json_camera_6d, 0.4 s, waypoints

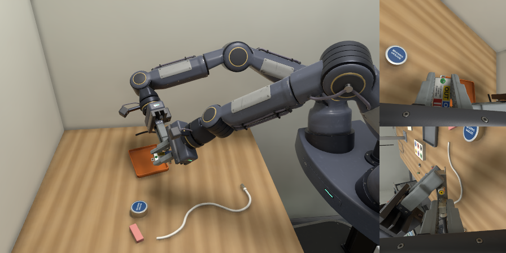R -70 54 965, 37 85 -37, -21 47 86, 11. L -94 87 931, -75 45 49, -27 -88 39, 24. Camera 723, -1 -84 -54
{"right": {"position": [-0.070, 0.054, 0.965], "rotation": [-0.905, 0.240, -0.352, -0.211, 0.465, 0.860], "gripper": 0.011}, "left": {"position": [-0.094, 0.087, 0.931], "rotation": [-0.607, -0.159, -0.779, -0.270, -0.880, 0.390], "gripper": 0.024}}

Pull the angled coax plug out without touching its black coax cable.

{"right": {"position": [-0.075, 0.040, 0.972], "rotation": [-0.906, 0.239, -0.351, -0.211, 0.463, 0.861], "gripper": 0.000}, "left": {"position": [-0.093, 0.089, 0.930], "rotation": [-0.608, -0.161, -0.777, -0.271, -0.878, 0.394], "gripper": 0.001}}
